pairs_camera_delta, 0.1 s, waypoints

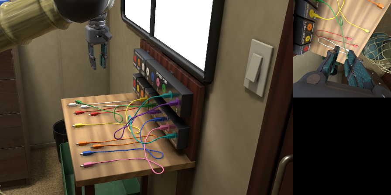R -193 -139 1254, -4 89 46, -91 15 -38, 26. Camera 1366, 4 -91 -41

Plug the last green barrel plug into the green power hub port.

position x=-49 y=+17 z=+44 rotation rx=+0.0 ry=-20.6 rz=-9.1
